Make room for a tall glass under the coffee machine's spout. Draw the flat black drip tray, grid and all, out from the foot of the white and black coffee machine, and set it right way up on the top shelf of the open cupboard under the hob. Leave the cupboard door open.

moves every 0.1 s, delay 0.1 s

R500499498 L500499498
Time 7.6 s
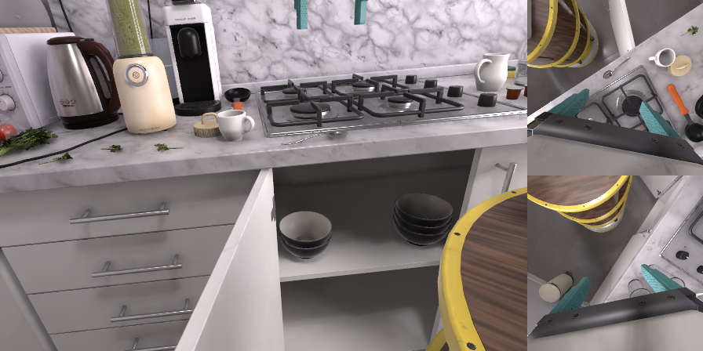C526 R673502385500600500424500565110e664415299 L531501412500600500424500565110e571411337

L497500501501498500500
L493503506502495499496
L487506512503490497500
L482508518505486496493
L479509521506484497500
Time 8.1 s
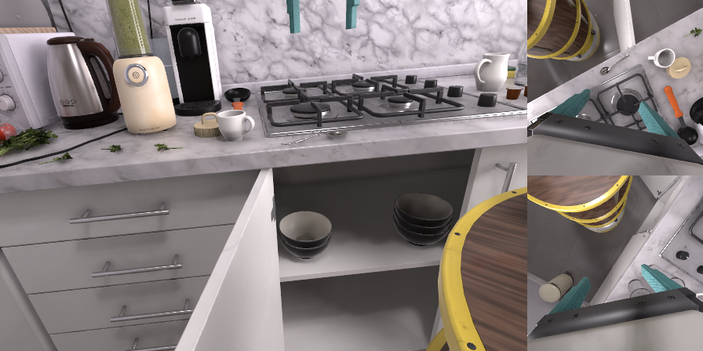C526 R673502385500600500424500565110e664415299 L527503417503600503418501557103e571412341

L477509522507483497497
L477510523508483497500
L476510522508482497497
L476510522508482498500
L476509523508483499497
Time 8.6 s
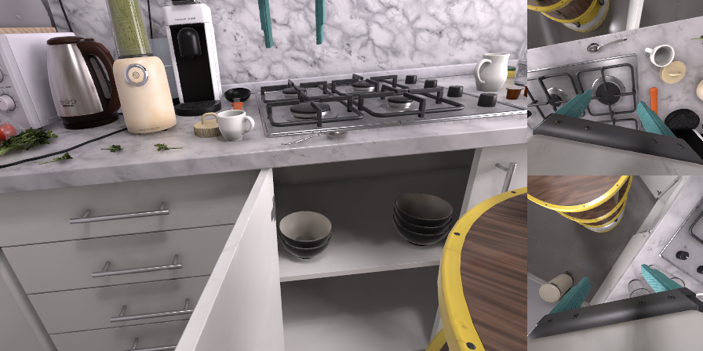C526 R673502385500600500424500565110e664415299 L514509430505598517404501527097e568417354

L476510523508483499500
L475509523508482500500
L475509523508482500500
L474509523508483501495
L474510522508483502500
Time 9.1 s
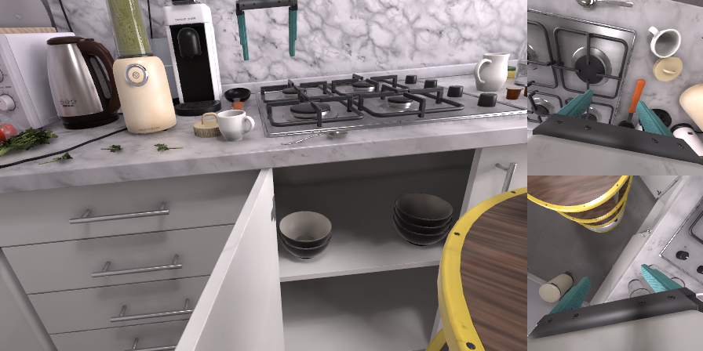C526 R673502385500600500424500565110e664415299 L500515443498595532400500494089e564423364

L474509522508483502496
L474509522508483502500
L474509522508482503500
L474509522508482504500
L475509522508483504495
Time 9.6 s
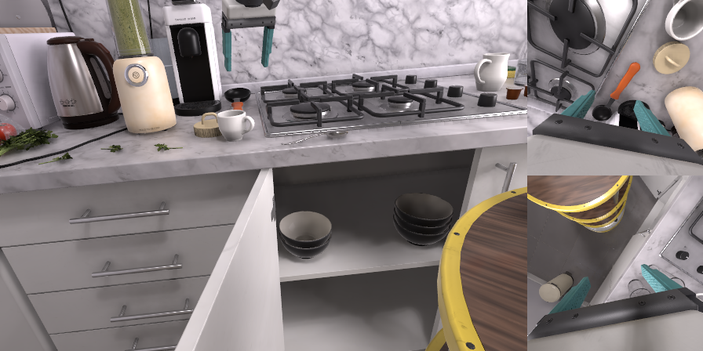C526 R673502385500600500424500565110e664415299 L486520456482589542408500461085e562430373

L474509522507483504500
L473508521507482504497
L474508521507482505500
L473508520506483506497
L473509520505483506500
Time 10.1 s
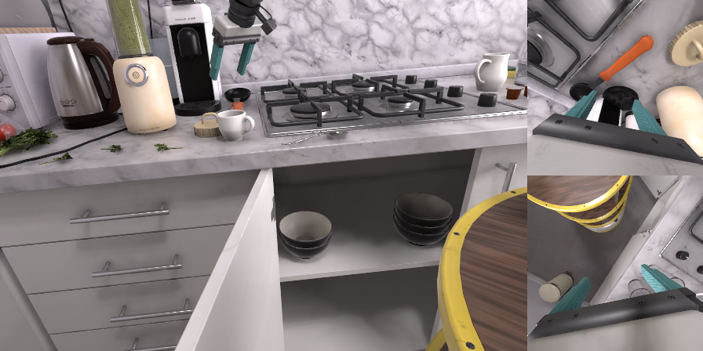C526 R673502385500600500424500565110e664415299 L471526469462582543426500433074e562440385

L473509520505482506497
L475508520505483507500
L476508518505484507500e508549531
L480506514504487506500
L486504510502491504500
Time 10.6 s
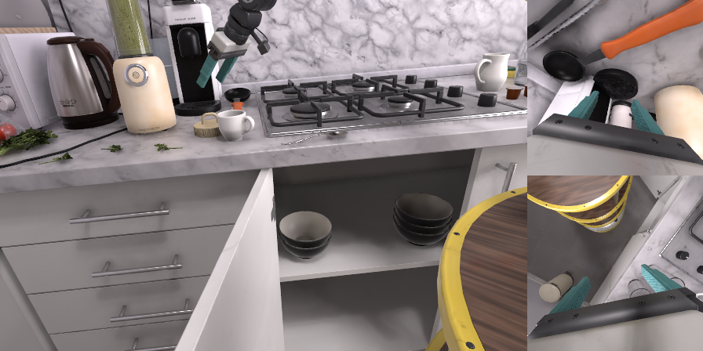C526 R673502385500600500424500565110e664415299 L457531480441573534450500413071e565462402

L491501504501494503500
hold
hold
hold
L500499499
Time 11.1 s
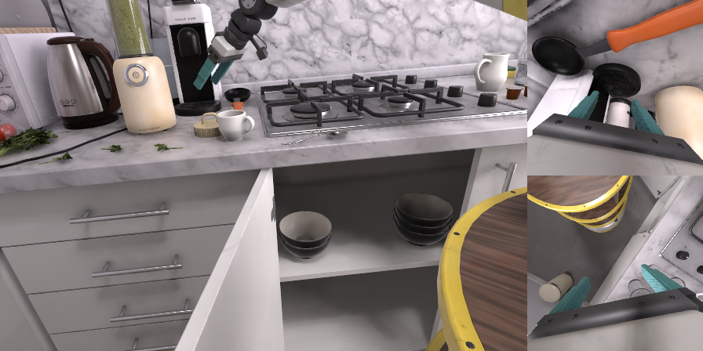C526 R673502385500600500424500565110e664415299 L454532482436571531456499410071e565471406

hold
L500501499
L498510500
L496519502
L495525503
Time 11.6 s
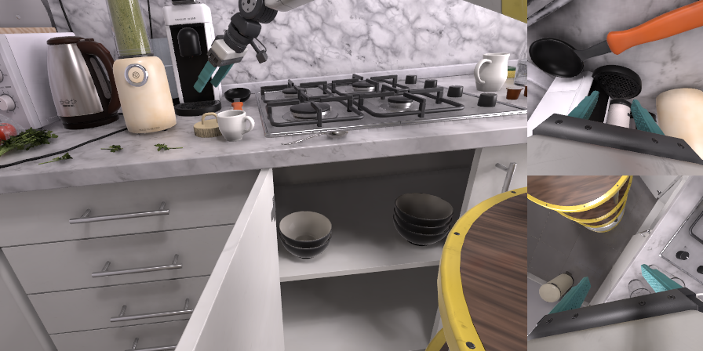C526 R673502385500600500424500565110e664415299 L454536483436571530456499410071e565473407

L496526503
L498518498
L500508492501501500500
L501502488501506500500
L500501485500510499500
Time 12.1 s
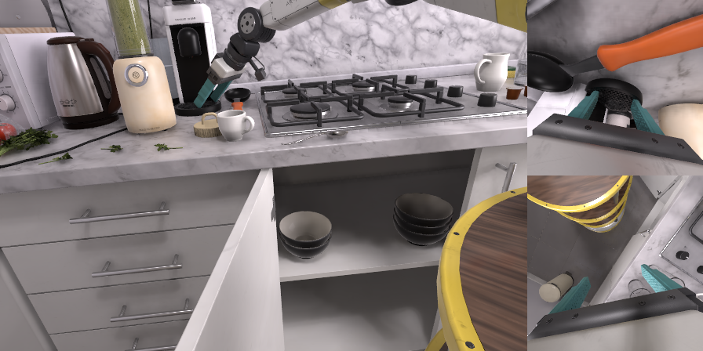C526 R673502385500600500424500565110e664415299 L452545483437570532455500411071e563478408

L499501483500512499500
L499502483500513500500
L500502485500513500500
L500502485499513499500
L499502485499514499500
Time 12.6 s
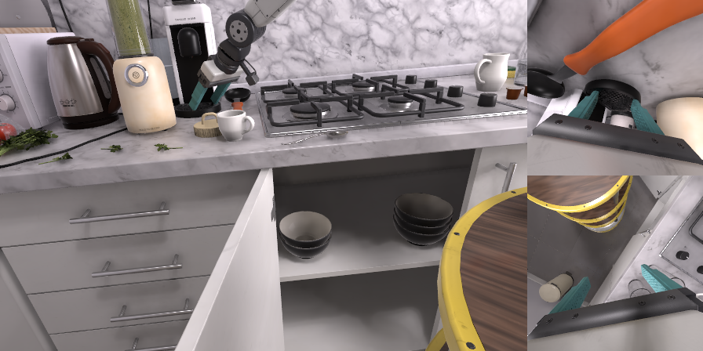C526 R673502385500600500424500565110e664415299 L452545475445570546436500423071e553460396

L499502485500514499500
L499502485500514499500
L499502485499514499500
L499502487499512499500
L500500489500510499539
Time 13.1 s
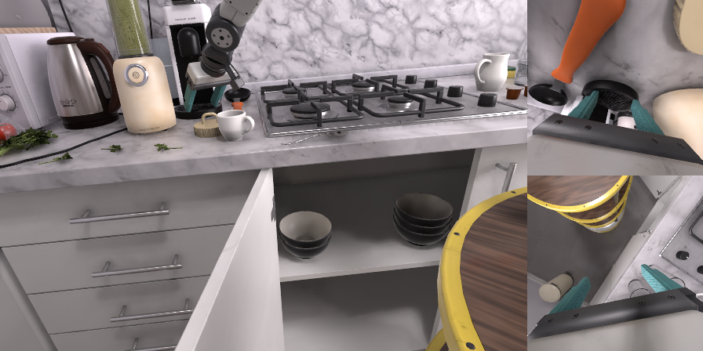C526 R673502385500600500424500565110e664415299 L451545468459571558419499442071e533450377

L499495492500506500500
L499490495
L503486499500495499500
L504486499500489499500
L506490501500484500500
